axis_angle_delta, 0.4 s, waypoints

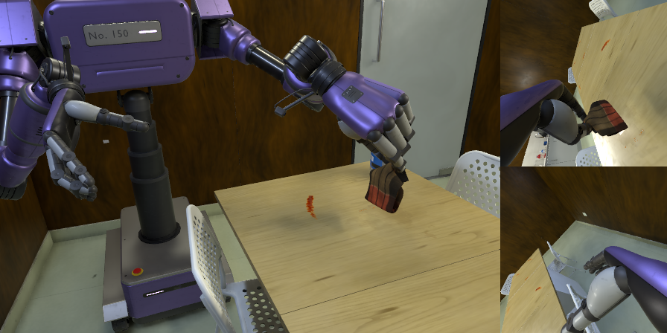R 757 -70 977, 55 74 -39, 64 -67 -37, 168, tips 26 -19 216, 37 182 218, 7 183 219, -22 184 213, -49 181 180. L 950 568 907, 7 60 -80, -100 3 -7, 0, tips 25 -68 216, 28 -98 218, 11 -78 109, -18 -75 98, -39 -73 89. Camera 1632 -2 1272, -88 26 -40, 31 95 -6

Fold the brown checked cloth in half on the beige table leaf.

right position: 0.0 0.0 0.0; rotation: -0.32 -0.24 -0.92 0.2; thumb: 0.0 0.0 0.0; index: 0.0 0.0 0.0; middle: 0.0 0.0 0.0; ring: 0.0 0.0 0.0; little: 0.0 0.0 0.0
left position: -5.2 -2.5 -4.4; rotation: 0.08 0.68 0.73 4.0; thumb: 0.4 -2.9 -1.1; index: 0.5 2.9 -1.2; middle: 0.0 0.0 0.0; ring: 0.0 -0.1 0.0; little: 0.1 0.0 0.0
